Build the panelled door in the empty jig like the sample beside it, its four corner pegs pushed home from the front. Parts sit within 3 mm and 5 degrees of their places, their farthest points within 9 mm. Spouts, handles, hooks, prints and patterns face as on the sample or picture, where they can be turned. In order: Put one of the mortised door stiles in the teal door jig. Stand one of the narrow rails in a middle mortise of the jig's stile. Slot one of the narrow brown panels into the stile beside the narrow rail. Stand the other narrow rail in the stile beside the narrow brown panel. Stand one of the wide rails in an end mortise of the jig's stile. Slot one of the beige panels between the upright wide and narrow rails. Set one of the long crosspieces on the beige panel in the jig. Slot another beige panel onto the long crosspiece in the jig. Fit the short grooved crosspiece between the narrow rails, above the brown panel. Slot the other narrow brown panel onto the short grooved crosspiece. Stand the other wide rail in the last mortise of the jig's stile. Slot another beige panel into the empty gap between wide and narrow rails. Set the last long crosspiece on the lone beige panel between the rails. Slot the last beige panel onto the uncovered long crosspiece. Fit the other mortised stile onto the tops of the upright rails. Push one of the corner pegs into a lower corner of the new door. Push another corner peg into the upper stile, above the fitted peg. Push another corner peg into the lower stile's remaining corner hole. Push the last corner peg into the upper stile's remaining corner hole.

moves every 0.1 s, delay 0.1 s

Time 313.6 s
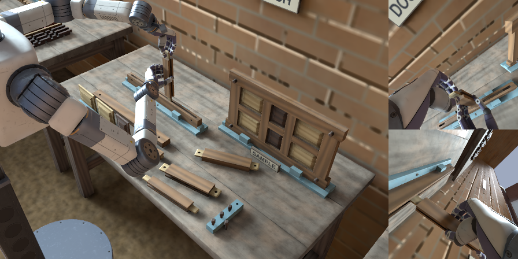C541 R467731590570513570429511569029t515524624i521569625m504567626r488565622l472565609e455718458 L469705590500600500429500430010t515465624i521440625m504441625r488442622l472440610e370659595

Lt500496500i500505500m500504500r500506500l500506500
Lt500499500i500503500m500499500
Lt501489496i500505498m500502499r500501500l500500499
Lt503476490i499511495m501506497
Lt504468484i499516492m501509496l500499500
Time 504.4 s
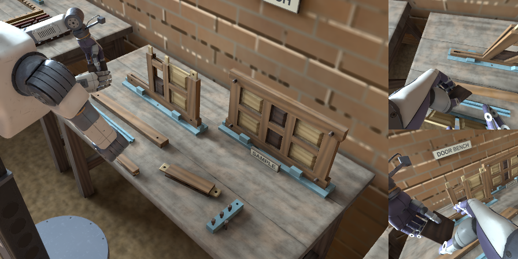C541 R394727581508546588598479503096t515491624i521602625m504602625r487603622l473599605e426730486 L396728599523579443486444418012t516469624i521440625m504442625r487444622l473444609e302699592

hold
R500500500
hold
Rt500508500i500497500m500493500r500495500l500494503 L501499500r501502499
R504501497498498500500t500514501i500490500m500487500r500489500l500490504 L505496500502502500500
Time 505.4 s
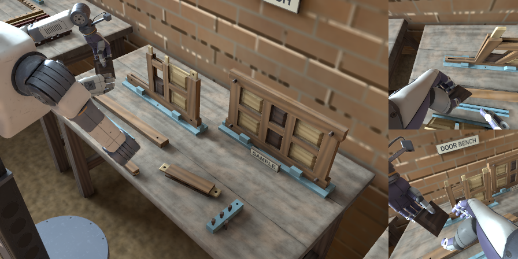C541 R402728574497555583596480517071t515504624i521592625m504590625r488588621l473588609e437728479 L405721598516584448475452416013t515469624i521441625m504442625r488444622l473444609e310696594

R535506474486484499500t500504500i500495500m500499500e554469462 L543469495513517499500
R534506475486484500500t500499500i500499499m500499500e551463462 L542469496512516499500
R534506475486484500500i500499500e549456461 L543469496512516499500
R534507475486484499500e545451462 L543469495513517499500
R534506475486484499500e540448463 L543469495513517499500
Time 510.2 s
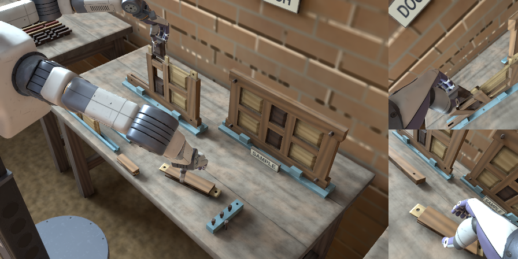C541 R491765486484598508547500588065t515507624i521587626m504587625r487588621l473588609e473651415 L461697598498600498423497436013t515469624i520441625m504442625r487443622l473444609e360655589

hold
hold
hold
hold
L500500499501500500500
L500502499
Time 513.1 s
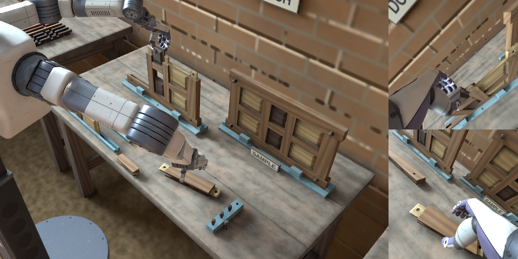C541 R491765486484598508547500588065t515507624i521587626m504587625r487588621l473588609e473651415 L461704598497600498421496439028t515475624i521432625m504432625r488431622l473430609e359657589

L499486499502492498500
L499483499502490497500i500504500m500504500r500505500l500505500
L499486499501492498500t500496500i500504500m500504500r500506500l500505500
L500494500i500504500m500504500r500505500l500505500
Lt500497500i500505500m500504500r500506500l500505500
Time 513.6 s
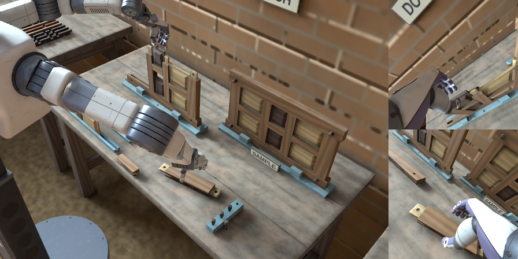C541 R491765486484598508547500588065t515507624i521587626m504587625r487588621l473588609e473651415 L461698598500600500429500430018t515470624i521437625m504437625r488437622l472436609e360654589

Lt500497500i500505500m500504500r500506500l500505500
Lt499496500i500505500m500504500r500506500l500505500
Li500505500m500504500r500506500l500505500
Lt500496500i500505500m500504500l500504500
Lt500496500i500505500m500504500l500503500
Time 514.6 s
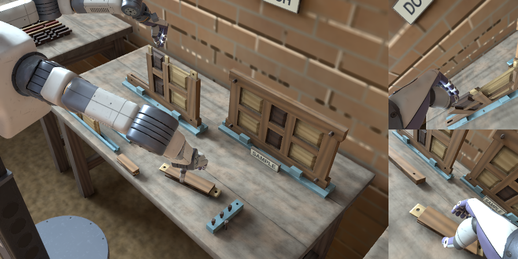C541 R491765486484598508547500588065t515507624i521587626m504587625r487588621l473588609e473651415 L461698598500600500429500429000t515460625i521448626m504449625r488449622l472447609e360654588

Lt503479490i499513494m500506497
Lt502489496i499508497m500502499
Lt501499500i499503499m500500501
Lt501500500i499502499m500499501
L500502500
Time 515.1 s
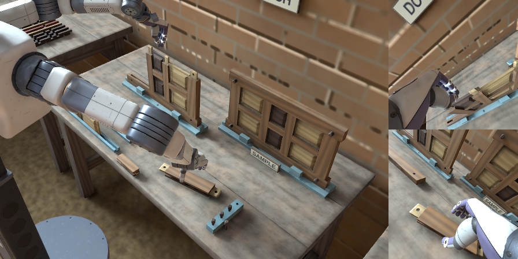C541 R491765486484598508547500588065t515507624i521587626m504587625r487588621l473588609e473651415 L461698598500600500429500429000t514457623i521449626m504450625r488449622l472447609e360654588

L500505500
L500510500
L500515500
L500519500500500501500
L500521501e500506499
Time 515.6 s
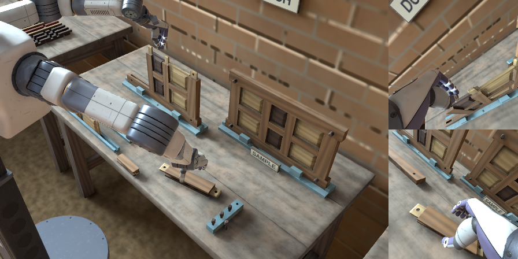C541 R491765486484598508547500588065t515507624i521587626m504587625r488588621l473588609e473651415 L461701598500600500429500430000t515458623i521448625m504450625r488449622l472447609e360656588

L500522500
L500523500
L500523500
L501522500
L500523499t501492497i500505498m500499501
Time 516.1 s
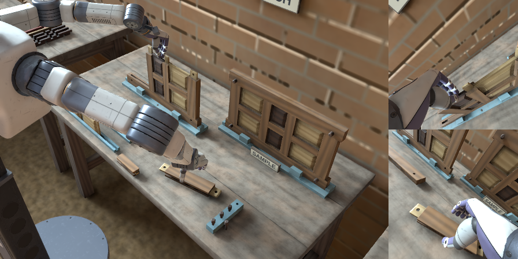C541 R491765486484598508547500588065t515507624i521587626m504587625r487588621l473588609e473651415 L461711598500600500429500430000t515459624i521449625m504452623r488449622l472447609e360660588

L500526500t502480492i499512496m500502500
L501527501t505469485i498518492m501505499
Lt504475489i498517493m500504500r500504500l500504500
Lt503481492i498514494m500502500r501505498
Lt503488495i499512495m500500501r501504498
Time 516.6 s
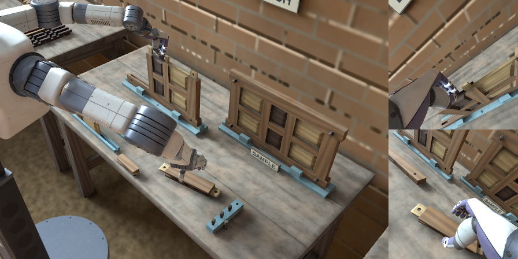C541 R491764486485598509547500588065t515507624i521587626m504587625r487588621l473588609e473652415 L461711598501600501429501430000t514456623i521449626m504453622r487449623l472448609e360661587

Lt502493498i501509497m500498502
Lt502497500i500507498m500497503r500503499
R503504503 L500525501r500502499
R503507503 L500523501t502496499
R504512503 L501518501499500502500r500503499
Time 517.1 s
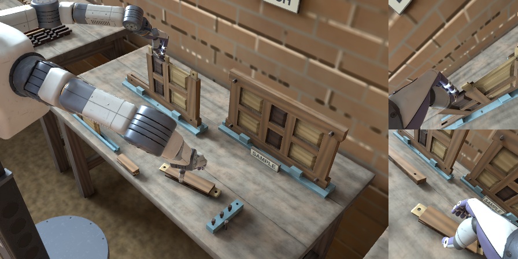C541 R491764486485598509547500588065t515507624i521587626m504587625r487588621l473588609e473652415 L461711598501600501429501430000t514456623i521449626m504454622r487449622l472451609e360661587

R504515503 L501512501500499501500t501497499i500505498m500498501r500502499
R503517503 L502507500t500499500i500501500m500499501r500501500
R503516502 L502502499500500500500t500501500i500498501m500499500r500497501l500499500
R502513502 L501501499500500500500t500502500i500495501m500497500r500495501l500496500
R502508501 Lt500505500i500492501m500495500r500493500l499495500
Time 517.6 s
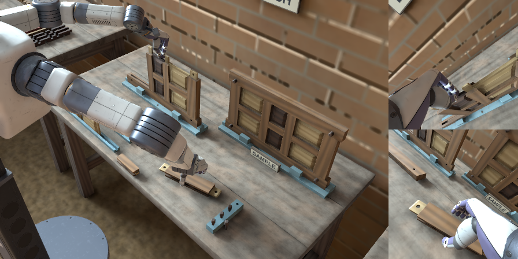C541 R492771487484598508547500588065t515507624i521587626m504587625r487588621l473588609e475656418 L461711598500600501430501429000t514458623i522448626m504452623r487450622l472451609e360661587

R501504500 Lt500510501i500492500m500492501r500490500l499487501
Lt500513501i500493500m500491502r500493499l500490500
Lt501512501i499497499m500493502
Rt500505500i500495500m500495500r500494500l499498500 Lt502510501l501498499
Rl499498500 Lt502507501i500501499
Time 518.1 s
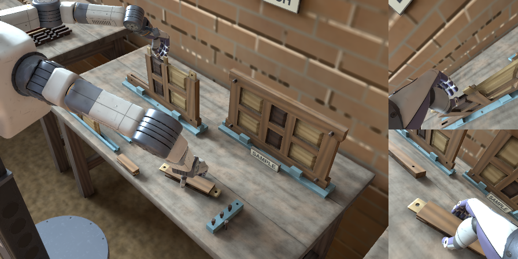C541 R492773487484598508547500588065t515507624i521587626m504587625r487588621l473588609e475657419 L461711598501600501430502429012t514468623i521439626m504442624r487439621l472438609e360661587

Rt500505500i500495500m500495500r500495500l499499499 Lt502505502m500499501
Rt500504500i500495500m500495500r500495500l499502499 Lt502504502
Rt499504500i500495500m500495500r500495500l499503498 Lt503503501
Rt499499500i500495500m500495500r500495500l499503498 Lt503502501
Ri500495500m500495500r500495500l499508498 Lt503501501
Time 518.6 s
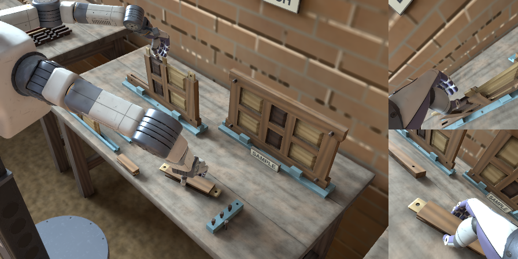C541 R492773487484598508547500588050t515513624i521579626m504579625r488579621l473582611e475657419 L461711598501600501430501429017t514472625i521440625m504440625r487439621l473437609e360661588

Rt500498500i500495500m500495500r500496500 Lt503500501
Ri500494500m500495500r500496500
Ri500500499m500495500r500496500 Lt502501500
Ri500501500m500495500r500496500 Lt502501500
Rt500505500i500497500m500500499r500494500
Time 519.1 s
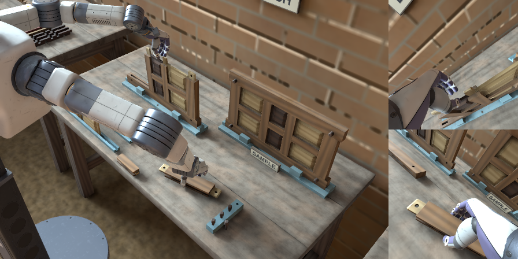C541 R492773487484598508547500588047t515511624i521573626m504572625r488572621l472590609e475657419 L461711598501600501430501429015t515470625i521440625m504440626r487439621l473437609e360661588

Rt501514499i500492499m500499499
Rt501521498i500489498m500497499r500499500l500499500 Lt502501501
Rt501522497i500490498m500496499r500498499
Ri499489498m500495499r500497499
Rl500498500
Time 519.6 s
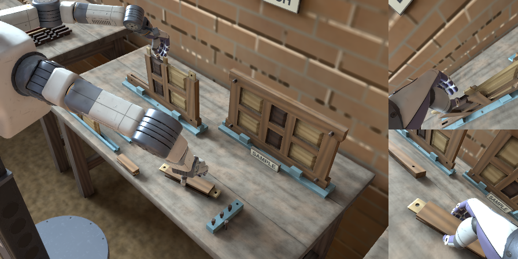C541 R492773487484598508547500588044t515513625i521572626m504572625r487571622l472589609e475657419 L461711598501600501430501429013t515468624i521440625m504440626r487439621l473437609e360661588

Rt500520497r500497499
Ri500488497
hold
Rr501498500l500498500
Lt502503500
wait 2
Rt499520497r500497499l500499500
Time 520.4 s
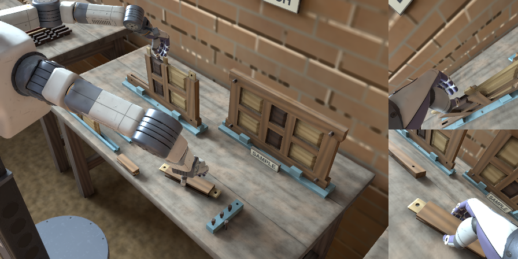C541 R492773487484598508547500588044t515513625i521572625m504572625r488571622l473585609e475657419 L461711598501600501430501429014t515469624i521440625m504440626r487439621l473437609e360661588

Lt502502501
R500498500 L501499499
R500493500l500499500 L501495499
R500485501 L501485499
R499475502500499500500e497492495 L500472500t500499500e499483502
R496470504500496499500e495479492 L492468508t499501500i500496500m500496500r500496500l500496500e492482509
R492472508499492497500t501520497l500499500e498479498 L479475520t498500499e480487517
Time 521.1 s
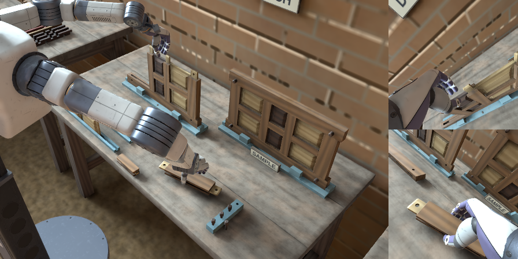C541 R492768487484598508547500588044t514513625i521572625m504572625r488571621l473583609e474654417 L462706598501600501429501429015t517470625i521440625m504440626r487439621l473437609e360658588

R487480512498489496500e501484503 L470486530e471494522
R485488516499487496500e501493503 L469493534e468497521
R485493517499487496500 L471496532
R485494516499486496500 L471496530
R483495516499484496500l500499500e509493517 L470496529
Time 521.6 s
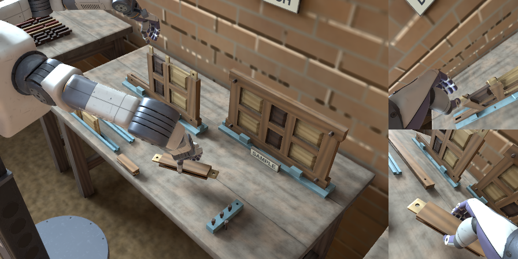C541 R487759493490599504531499595044t515513625i521572625m504572625r488571621l473582609e474648417 L449698610501600502430502429019t515470624i521436625m504436626r487435621l473434609e348654596

R482494519499483495500e509494517 L467495533499501500500e468498515
R479492526499482493500e507502512 L465495537e466497515
R475491532500482492500e503514503 L462494540e465498512
R476491534501485491500 L460495540
R476491535502486489500 L461494539
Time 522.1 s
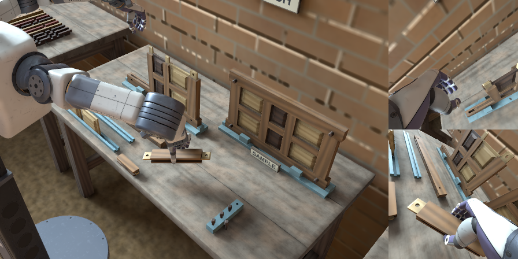C541 R478756503499600501504499600044t515513625i521572625m504572625r488571621l473582609e477649422 L433696627501600501429501430019t515470624i521436625m504436626r487435621l473434609e332654603

R477489537503487488500 L463494537
R476489541504488487500 L468495533499500501500
R475488545504489487500 L476497525
R474489546504489486500 L486499516e490494502
R474488547505490486500 L494499507
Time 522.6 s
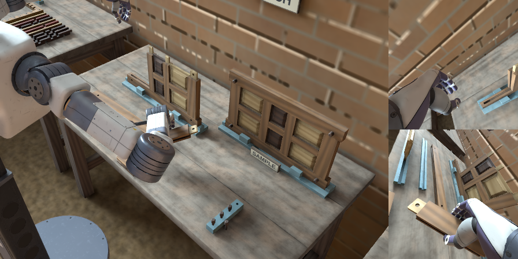C541 R466752521518598507482496598044t515513625i521572625m504572625r488571621l473582609e470679417 L416693643500600500429500430019t515470624i521436625m504436626r487435621l473434609e318655606

R474489547506491486500
R474488548506491486500
R474488549506491485500 L500500500
R474488551507492484500
R473488551507492484500
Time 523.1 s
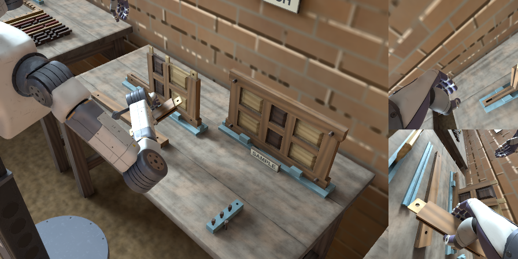C541 R454746545539590520465494594044t515513625i521572625m504572625r488571621l473582609e463706433 L415693645500600500429500430019t515470624i521436625m504436626r487435621l473434609e317653606

R473488551507492484500
R474488551507493485500t500520497l500499500
R474489553508493485500
R474489553508493484500
R474489553508492484500
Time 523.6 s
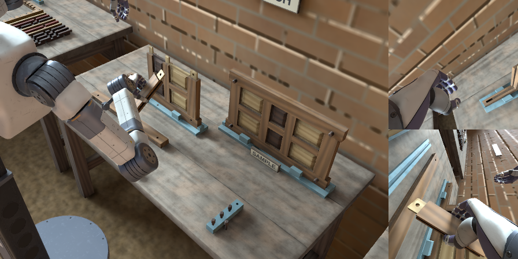C541 R442740571557574536453494588044t515513625i521572625m504572625r488571621l473581609e453721457 L415693645500600500429500430019t515470624i521436625m504436626r487435621l473434609e317653606

R474488553508492484500l500498500
R474488553508492484500
R474489553508493484500
R475490553508493485500
R475489554508493485500e482493544
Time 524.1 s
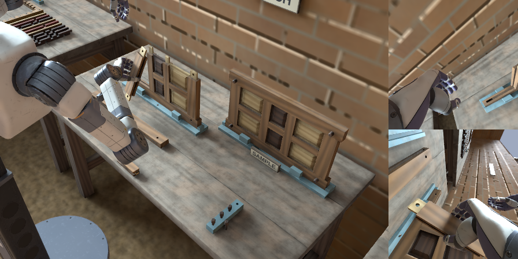C541 R430733597569550552441497581044t515513625i521572625m504572625r488571621l473579609e443725480 L415693645500600500429500430019t515470624i521436625m504436626r487435621l473434609e317653606

R475489553508492484500e485489544
R477490552507493485500t499520497l500499500e485487542
R482495549507493486500
R490499544506495489500
R502507535503496493500
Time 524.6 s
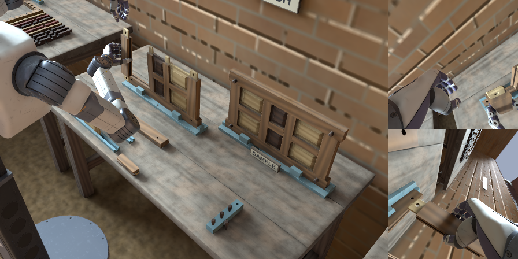C541 R418727624572524565432504573044t515513625i521572625m504572625r488571621l473578609e434721501 L415693645500600500429500430019t515470624i521436625m504436626r487435621l473434609e317653606

R511511526502498497500l500498500
R514512516
R510510509
R505504504
hold
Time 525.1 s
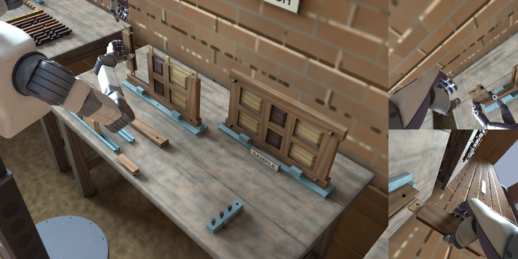C541 R420731636571517568430506571044t515513625i521572625m504572625r488571621l473576609e429718508 L415693645500600500429500430019t515470624i521436625m504436626r487435621l473434609e317653606

hold
hold
R501502499
R502504499499499501500
R501506499
R501506499
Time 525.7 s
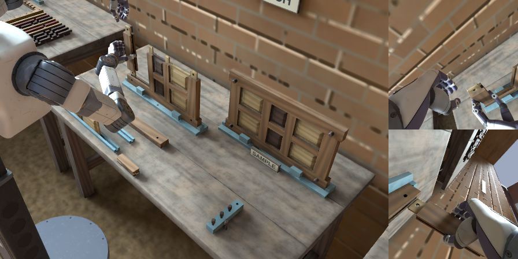C541 R421732636571518569430506571044t515513625i521572625m504572625r488571621l473576609e430718508 L415693645500600500429500430019t515470624i521436625m504436626r487435621l473434609e317653606

R500507500
R500506500
hold
hold
hold
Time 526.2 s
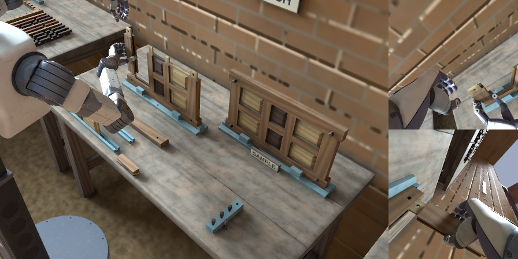C541 R421734636570518569429506570044t513513625i521572625m504572625r488571621l473576609e429718508 L414693645500600500429500430019t515470624i521436625m504436626r487435621l473434609e317653606

L505502496
Rt502520497i500489498l500499500 L510504490
L520508481
L525511477
L521516481
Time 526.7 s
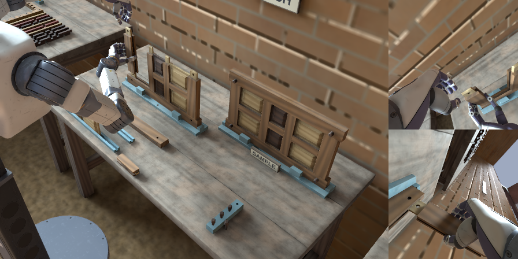C541 R421734636570518569429506570044t513513624i521572626m504572625r488571621l473576609e429718508 L420695640500600500429500430019t515470624i521436625m504436626r487435621l473434609e320653606

L511520490t500496500i500504500m500505499r500505500l500504500
L503523497
L501521500i500505500m500505500r500505500l500504500
L500514500t500497500i500505500m500504500r500505500l500504500
Lt500497500i500505500m500504500r500505500l500504500
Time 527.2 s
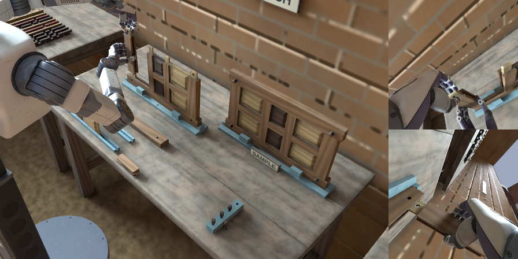C541 R421734636570518569429506570044t514513624i521572626m504572625r488571621l473576609e429718508 L424704636500600500429500430010t515466624i521441625m504441625r487441621l473438609e324658605

Lt500497500i500505500m500505500r500505500l500504500
Rt503520497l500499500 Lt500497500i500505500m500499500r500505500l500504500
L500501501t500496499i499503499m500501500r500504500l500506500
Lt502483494i499509496m500504498
Lt503472487i499515493m500508496
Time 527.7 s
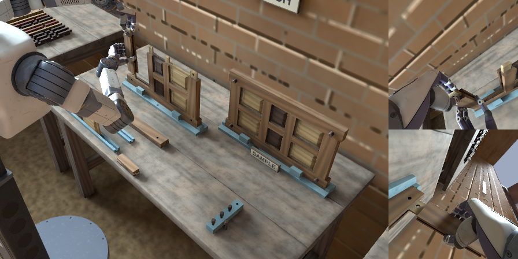C541 R421734636570518569429506570044t514513624i521572626m504572625r488571621l473575609e429718508 L424705636500600500429500430005t515464624i521445626m504444625r487448622l473445609e324659605

Lt504469485i499517492m500508496
Li498518491m501510495r500502500l500502500
Lm501510496
Li496518492
Lm500509496
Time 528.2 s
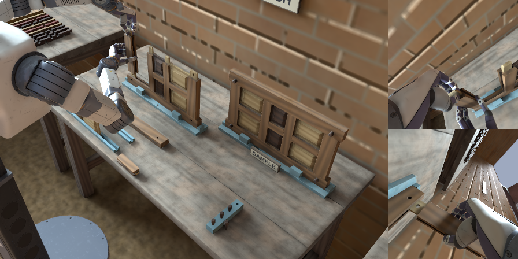C541 R421734636570518569429506570044t514513624i521572626m504572625r488571621l473575609e429718508 L424705636500600500429500430002t517462624i525446625m505445625r487450622l473449609e324659605

hold
R499501500
R498500500500499500500 L500500500
L500503499
R498501500 L501507500
R498503501 L500512500499500501500
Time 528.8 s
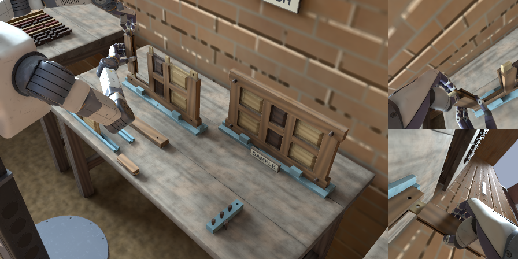C541 R421734636570518570429506570044t514513624i521572626m504572625r488571621l473575609e429718508 L424705636500600500429500430002t515462623i520445625m504445625r487451622l473449609e324659605

R498506501499500501500 L499517501
R498506501 L498519501
R499503501500500500500 L498515502
R500501500 L498508502
R501499499 L499500501500500501500
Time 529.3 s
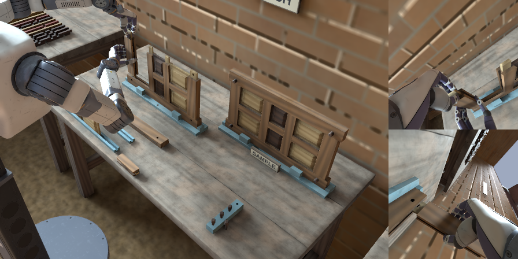C541 R421737636569519569429506570044t516513625i521572626m504572625r488571621l473575609e429719508 L424708636501600499429500430002t515462623i520446625m504445625r487451621l473449609e324661605

L499497501
R501499499500501500500
L499497501501499500500
R501498499
hold
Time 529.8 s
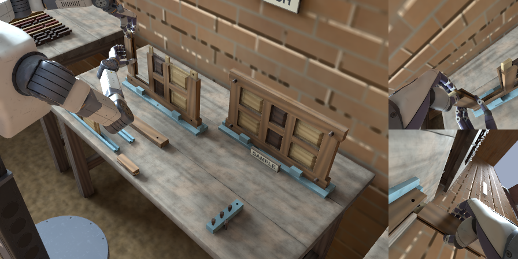C541 R421737636569519569429506570043t515514624i521572626m504572625r488571621l473575609e429719508 L424708636500600500429500430002t515462623i520445625m504445625r487451622l473449609e324660605

R501499499t501514498i499491498m500496499r500498499l500499500
R501500499500500500500t500505500i500497500m500499500r500499500
R500500499t500499500i500501500m500501500r500501500l500501500
R500500499499500500500t500497500i500503500m500503500r500503500l500504500
Rt500495500i500505500m500505500r500505500l500506500
Rt501490499i500514499m500513499r500514500l500512500
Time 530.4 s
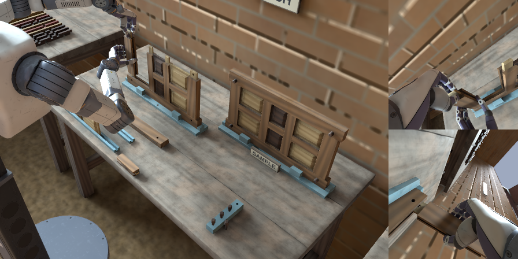C541 R421737636569520569428507569049t515511624i521576626m504575626r488574621l473577609e429719508 L424707636500600500429500429002t515462623i520445626m504444625r487451622l473449609e324660605

Rt500496500i500511500m500510500r500512500
Rt501500500i500506500r500507500
Rt500503500
Ri500499500 L500500499
L500502499
L499507498
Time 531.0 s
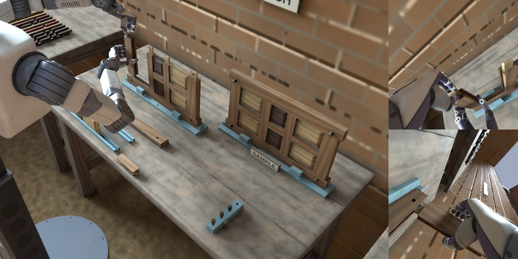C541 R421737636569520569428507570063t515507624i521587626m504586626r488586622l473588609e429718508 L424707636500600500429500429002t515462623i520445626m504444625r487451622l473449609e324660605

L498511498499500501500
L498517499
L498523501
L498527501499500503500e503506499
L497526501
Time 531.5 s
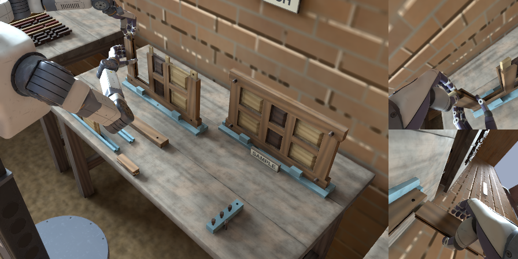C541 R421737635569520569428507570063t515508624i521586626m504586626r488586622l473588609e429718508 L424710636501600500429501430002t515462623i519445625m504445625r487451622l473449609e324662605

L497522501
L496524501498500503500
hold
hold
L497521501
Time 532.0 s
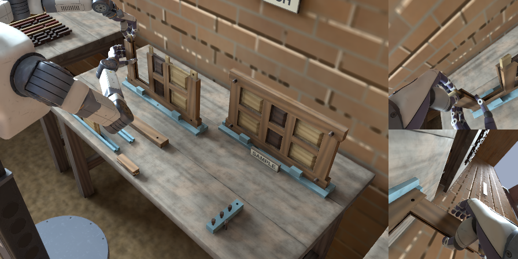C541 R421736635569519569428507570063t515508624i521586626m504586626r488586622l473588609e429718508 L424712636501600500429501430002t515462623i519446625m504445625r487451621l473449609e324662604

L497518501
L498513501499500502500
L499507501
L499504501500500501500
L499502500
